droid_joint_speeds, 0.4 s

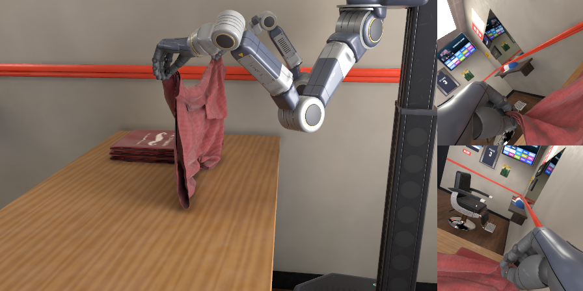R joints 16 43 -27 108 19 -81 24, 584 -105 1172, 39 28 -88, 91 4 42, 0, tips 15 41 125, 23 51 126, 2 49 125, -12 47 122, -27 48 109. L joints 53 51 -6 80 65 -87 -44, 555 449 1169, 50 -20 -85, -79 30 -53, 0, tips 14 -47 124, 23 -57 127, 4 -47 125, -12 -47 122, -27 -49 110. Torso joints 659. Base. Camera 119 1511 1309, 26 -92 -28, -96 -27 0

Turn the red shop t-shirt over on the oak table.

[0.00, -0.01, 0.00, 0.02, 0.00, -0.01, 0.00, 1.00, 0.000, 0.000, 0.000, 0.000, 0.000, 0.000, 0.000, 0.000, 0.000, 0.000, 0.000, 0.000, 0.000, 0.000, 0.000, 0.01, 0.02, 0.01, -0.04, 0.02, -0.02, -0.03, 1.00, 0.000, 0.000, 0.000, 0.000, 0.000, 0.000, 0.000, 0.000, 0.000, 0.000, 0.000, 0.000, 0.000, 0.000, 0.000, 0.000, 0.000, 0.000, 0.000]
